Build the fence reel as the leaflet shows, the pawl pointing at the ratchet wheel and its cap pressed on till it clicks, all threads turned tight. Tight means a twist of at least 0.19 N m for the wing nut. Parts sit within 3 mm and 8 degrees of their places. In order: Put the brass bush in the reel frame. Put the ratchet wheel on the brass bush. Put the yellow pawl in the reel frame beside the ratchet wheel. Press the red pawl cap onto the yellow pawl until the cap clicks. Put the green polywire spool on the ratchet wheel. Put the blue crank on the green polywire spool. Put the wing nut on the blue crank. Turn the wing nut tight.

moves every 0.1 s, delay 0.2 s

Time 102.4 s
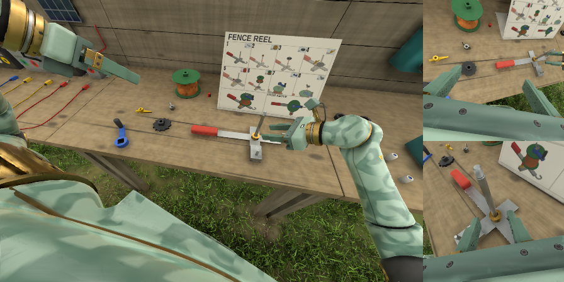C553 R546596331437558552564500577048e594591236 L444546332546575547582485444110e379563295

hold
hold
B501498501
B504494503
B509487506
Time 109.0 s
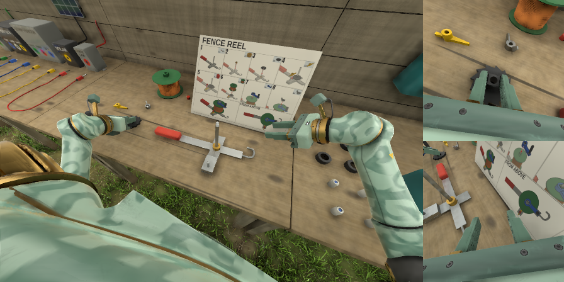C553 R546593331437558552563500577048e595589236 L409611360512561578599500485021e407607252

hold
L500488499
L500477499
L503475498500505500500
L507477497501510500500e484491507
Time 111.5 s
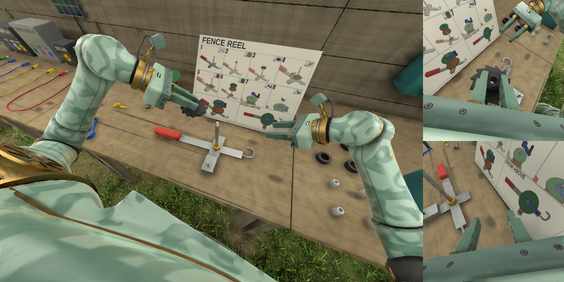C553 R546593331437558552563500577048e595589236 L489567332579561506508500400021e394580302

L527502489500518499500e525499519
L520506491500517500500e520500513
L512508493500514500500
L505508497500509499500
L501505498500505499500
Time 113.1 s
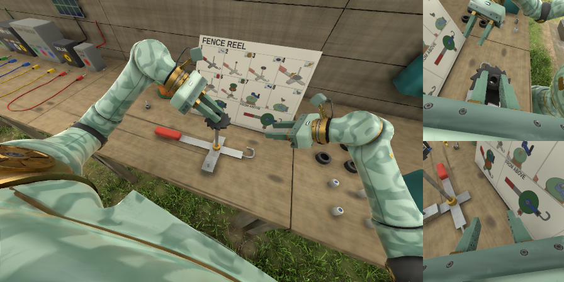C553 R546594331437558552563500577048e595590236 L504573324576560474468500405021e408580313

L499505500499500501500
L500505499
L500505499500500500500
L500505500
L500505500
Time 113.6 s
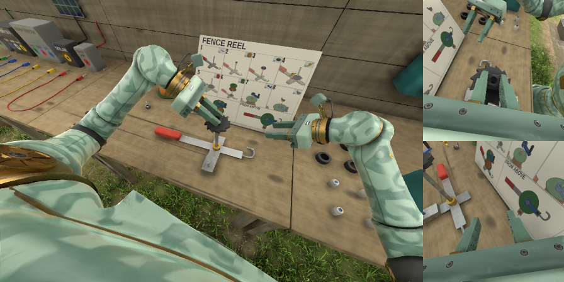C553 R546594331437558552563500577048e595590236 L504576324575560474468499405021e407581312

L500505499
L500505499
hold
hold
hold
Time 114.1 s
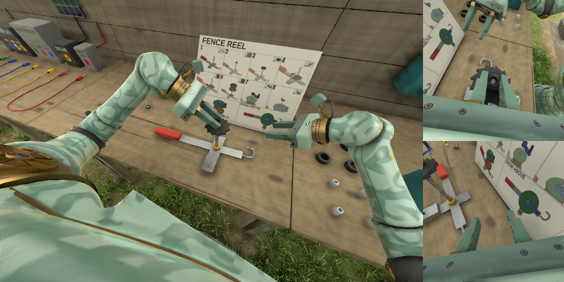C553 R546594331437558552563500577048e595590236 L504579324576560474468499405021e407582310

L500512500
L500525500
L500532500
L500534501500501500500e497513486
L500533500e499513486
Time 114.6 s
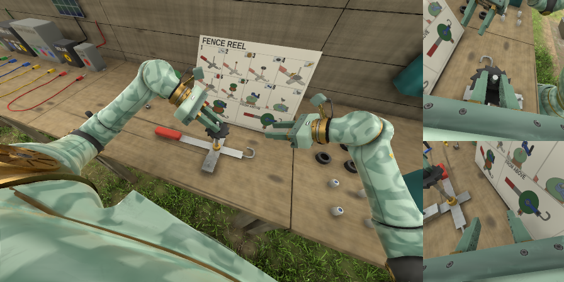C553 R546594331437558552563500577048e595590236 L504585324576560474468499405021e406584308

L500532501
L500526501
L500519501
L500510500
hold
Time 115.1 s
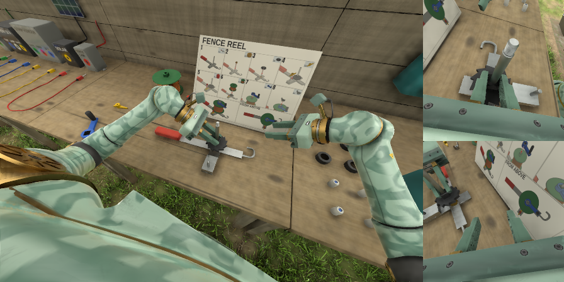C553 R546593331437558552563500577048e595589236 L504603324575560473467499406021e405590301

hold
hold
L500501500
hold
hold
L500500500500500500500
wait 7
L500500500500500500519
hold
hold
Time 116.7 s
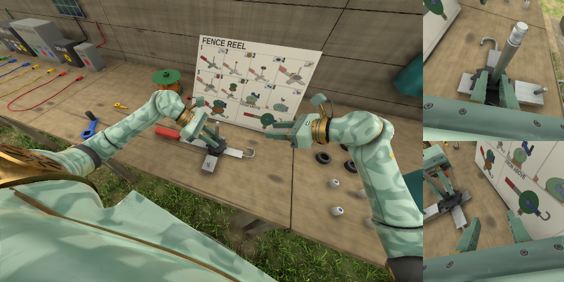C553 R546593331437558552563500577048e595590236 L504605324576559473467499406021e404590300

hold
hold
hold
L492491502
L484483505501500501500
L481483506501499503500
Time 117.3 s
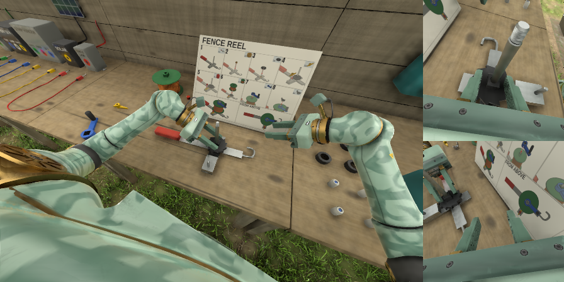C553 R546593331437558552563500577048e595589236 L504605324576559473467499406040e404590300

L480486507502499505500
L471489513503499508500
L460491519504499511500
L453493523504499512500e477467503
L452495525504499512500e478468500
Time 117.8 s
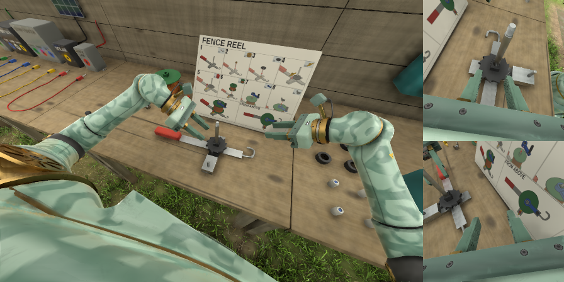C553 R546593331437558552563500577048e595589236 L490597330570568477468500405040e396581303

L451497526503499511500e479467499
L450498526503499510500e481466498
L449498527503499510500e483467497
L450498526503499510500e487470497
L451498526503499510500
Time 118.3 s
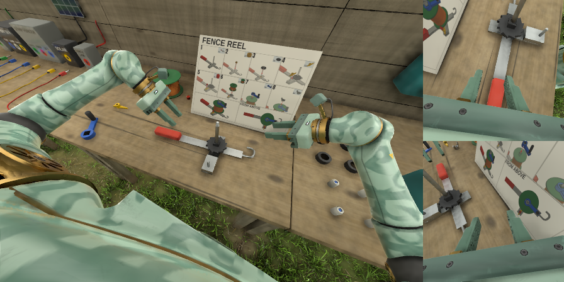C553 R546593331437558552563500577048e595590236 L463595344555582483470500404040e384563303

L450499526503498509500
L450500527503498509500
L449500527503499510500
L449500527503499510500
L448501527503499510500
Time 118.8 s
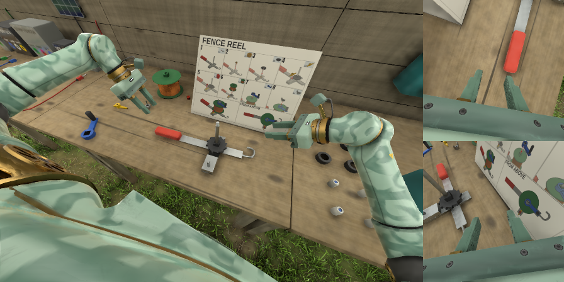C553 R546593331437558552563500577048e595590236 L436594359541591488473500404040e379547302

L448503527503499510500
L448504526503498511500
L449505526503498511500
L449507527503499512500
L452512526503499513500
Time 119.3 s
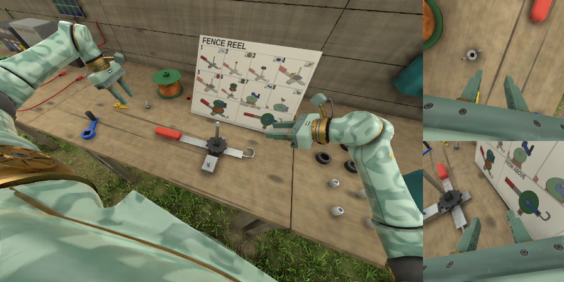C553 R546594331437558552563500577048e595590236 L408595374524597494475500403040e381546305

L456516524504498514500
L469518517503498512500
L483517509502499509500
L493511504502500506500
hold
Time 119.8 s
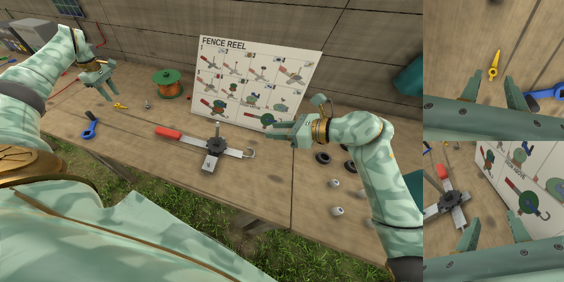C553 R546593331437558552563500577048e595589236 L386602385504600499478500403040e389550313

L500500500
hold
hold
hold
L501508499
L501515498500501500500
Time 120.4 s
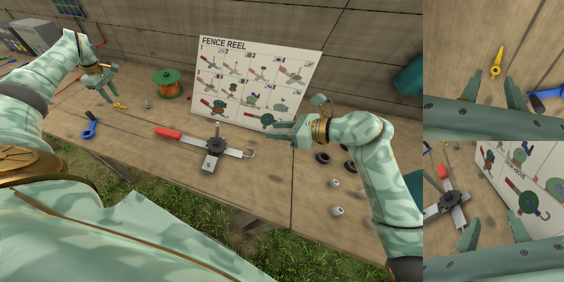C553 R546594331437558552563500577048e595589236 L385604386500600500477500403040e389551313

L500517498
L500516498
L501514499
L501511499
L500506499
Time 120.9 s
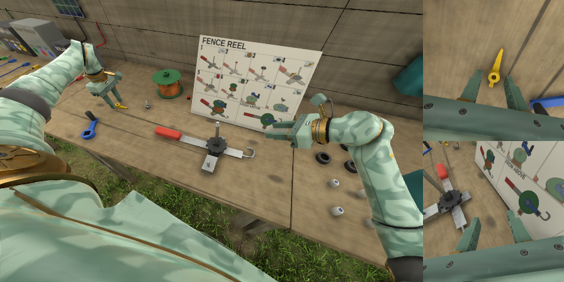C553 R546593331437558552563500577048e595589236 L385612385500600500477500403040e389554312

hold
hold
L500499500500501500460
hold
hold
hold
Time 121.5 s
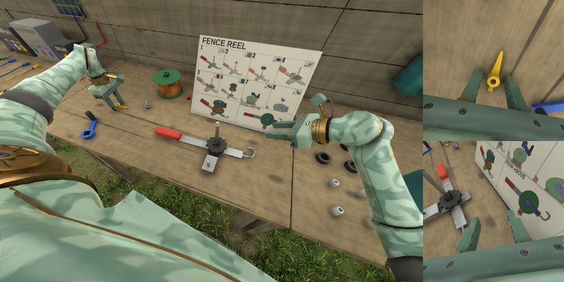C553 R546593331437558552563500577048e595590236 L386615385500600500476500403031e389555312

hold
hold
L500489499
L500479499500499500500
L504477497500496500500
L510480495500492500500
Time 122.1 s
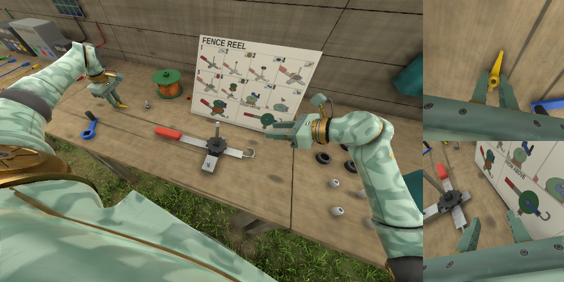C553 R546594331437558552563500577048e595589236 L386612385500600500476500403019e389554312

L523481489500489500500
L537482483499487500500
L544484477499487499500
L546487475500488499500
L545490473499488499500
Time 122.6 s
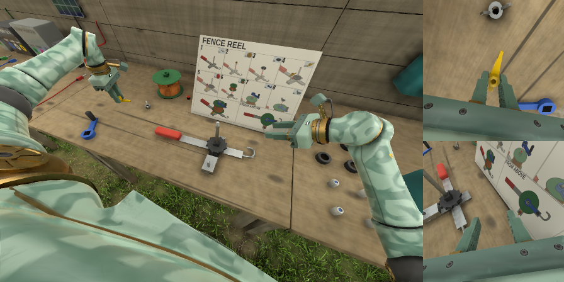C553 R546594331437558552563500577048e595590236 L398601379499600501494500400019e385549309

L544491472499487499500
L544492471499487499500
L543493470500486499500
L542494468500486499500
L541495467499485499500
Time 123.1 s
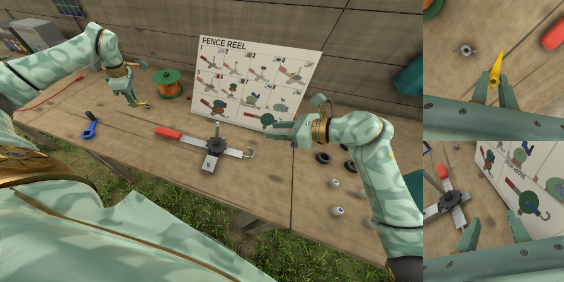C553 R546594331437558552563500577048e595589236 L422596365499600501518501402019e381545305

L541495466499485499500
L540496466499484499500
L539497465499484500500
L539497465500484500500
L539498464500484499500e517511515
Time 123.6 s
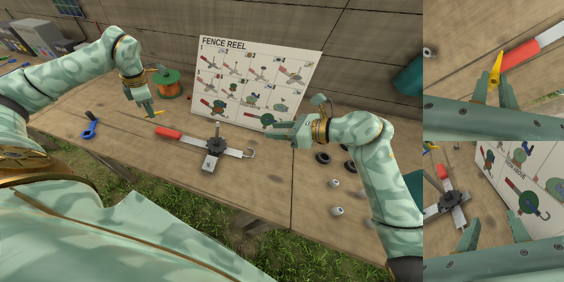C553 R546594331437558552563500577048e595589236 L444593347499600500546501411019e383550307

L538499464499484499500e520506518
L538499464499484499500e525506520
L538500464499484499500e530506522
L539501465500484500500e535505524
L539503466500485500500e541505524
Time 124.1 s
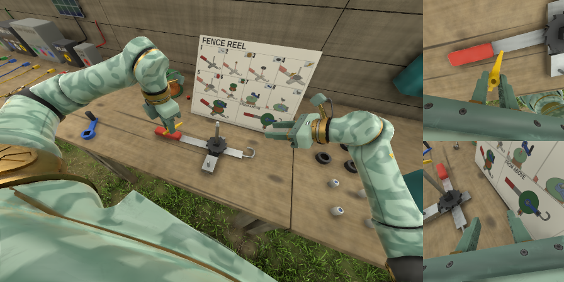C553 R546593331437558552563500577048e595590236 L465592327499600500571501429019e394556316

L540504467499485499500e545505522
L541506468499485499500e548504521
L540509472500485499500e549502517
L536511476500486499500e544502512
L524510485499488499500e529502505
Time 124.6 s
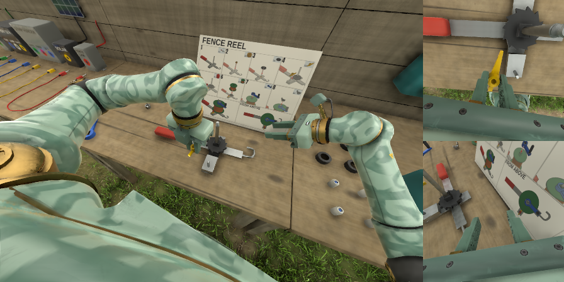C553 R546593331437558552563500577048e595589236 L486594309499600500588501452019e417558329

L512509493499491500500e513504501
Le504503500
hold
L500500500
hold
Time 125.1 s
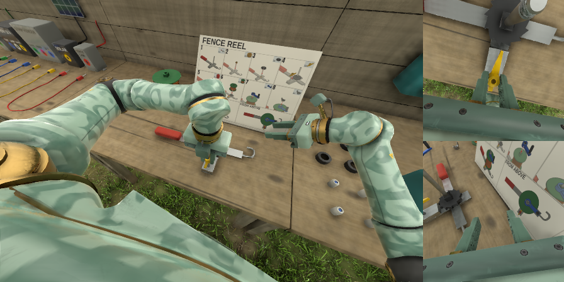C553 R546593331437558552563500577048e595589236 L495599303499600500594501467019e431559332

hold
L501502499
L501504499499501500500e499499500
L501505499e498499500
L500505500499500500500e497500500
L500505500e498501500
L500506500e498500500
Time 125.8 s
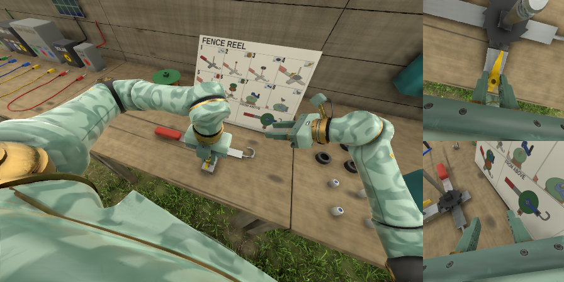C553 R546594331437558552563500577048e595589236 L496601303499600499594501466019e431559332

L500506500e498502499
L500505500
L500505500
L500505500
L500505500
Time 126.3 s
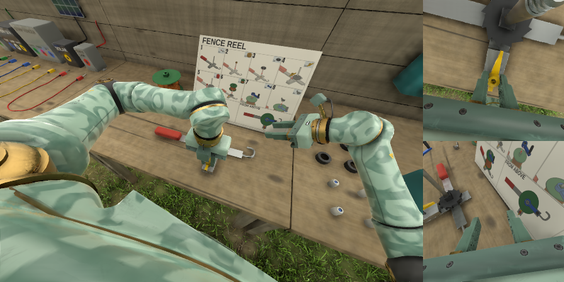C553 R546593331437558552563500577048e595590236 L495604303499600498594501466019e430560332

L500506500
L500506500
L500505500
L500505500
L500504500
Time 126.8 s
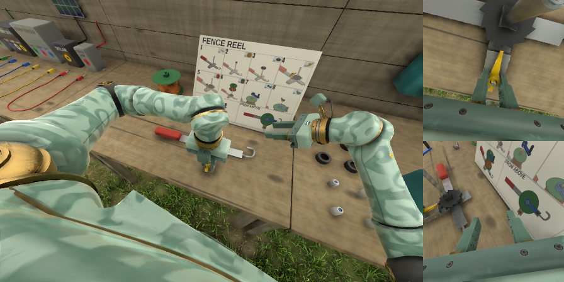C553 R546594331437558552563500577048e595590236 L495607303499600498594501466019e429562331

hold
L500502499
hold
L500500500500500500500
hold
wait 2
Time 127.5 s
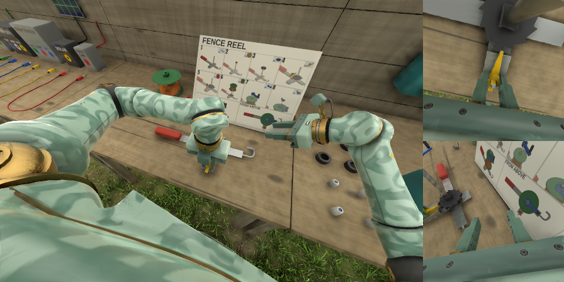C553 R546593331437558552563500577048e595590236 L496608303499600499594500466019e429562331

hold
hold
L500500500500500500519
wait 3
L500499499
hold
hold
L500489499
L499479500
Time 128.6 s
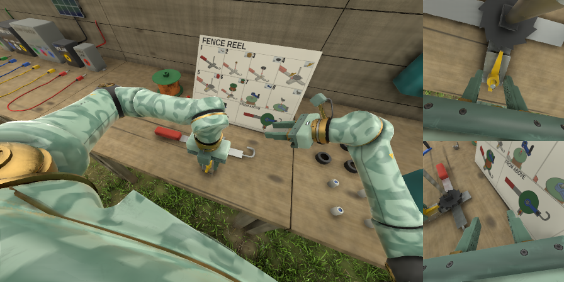C553 R546593331437558552563500577048e595590236 L496608303499600499594500466038e429562331

L499480503503501499500
L497486508506502498500
L493489522510504496500
L487490537514505494500
L483491546515505494500
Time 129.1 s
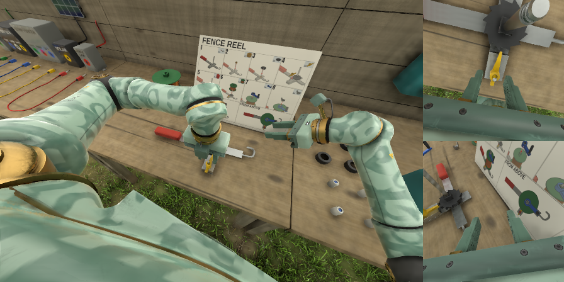C553 R546594331437558552563500577048e595590236 L495600306502600505593500464038e429557332

L481493551514505494503
L481495553513505494500
L481496553512505494500
L481496553511504494500
L481497553511504494500
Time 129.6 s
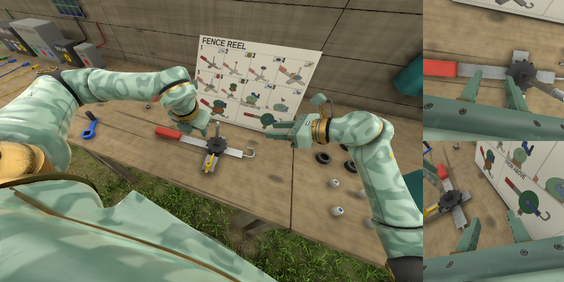C553 R546594331437558552563500577048e595590236 L486596333515595529589500455041e408550326

L481498553511504494500
L481498553511504494500
L481499554511504493500
L482500554511504492500
L483502554512504492500
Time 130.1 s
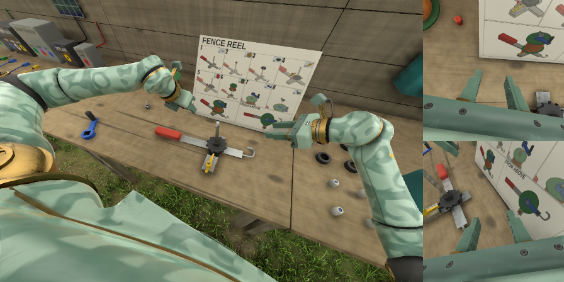C553 R546593331437558552563500577048e595590236 L475595362527585545585500448041e392548316

L485504553512504492500
L488508551512504491500
L492512548513504491500
L497514535511503492500
L502513520507503494500
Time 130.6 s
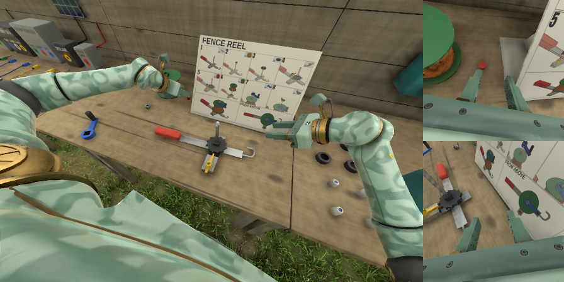C553 R546593331437558552563500577048e595590236 L467599391543569559581500441041e388549312

L502508509504501497500
hold
hold
L501500499
hold
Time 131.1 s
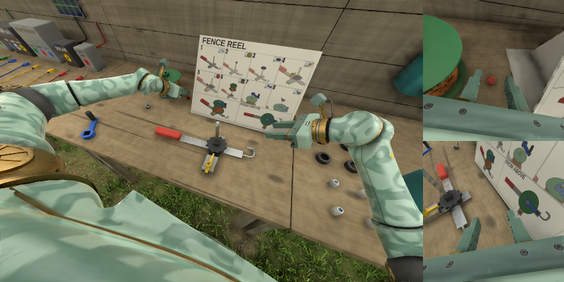C553 R546593331437558552563500577048e595590236 L467603399549560563579500439041e390553314

L501501500
L502506503
L504513505500501500500
L505516506
L505516505
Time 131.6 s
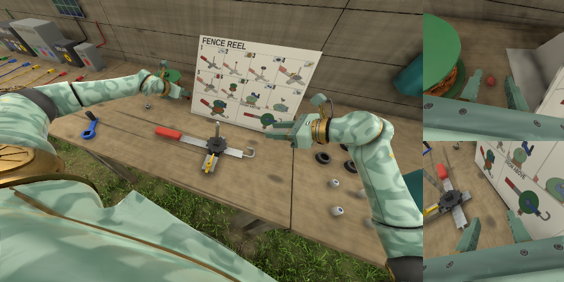C553 R546593331437558552563500577048e595590236 L468605400549560563579500438041e391554314

L504514504
L502511503e505503503
hold
L500501500
hold
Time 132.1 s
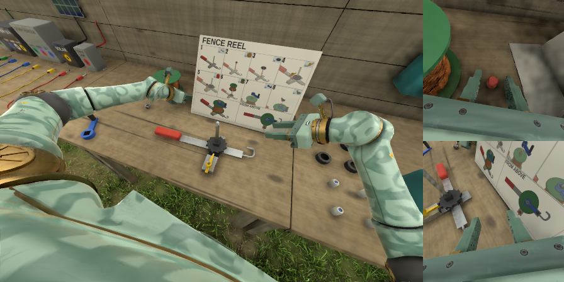C553 R546593331437558552563500577048e595589236 L470613402550560563578500438041e396558316

L500499499500500500460
hold
hold
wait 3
L500489500
L500479499
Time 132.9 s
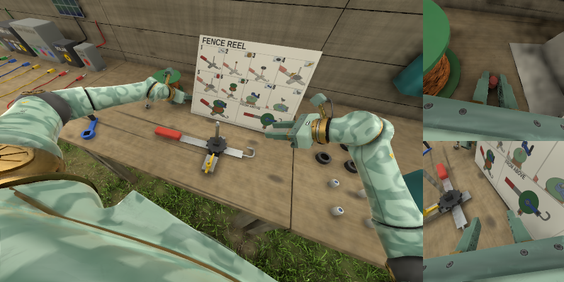C553 R546593331437558552563500577048e595589236 L470613402550560563578500438017e396558317

L500478497501503500500
L501482495500507500500
L502480489500512500500
L502477482500516500500
L503475476500518500500
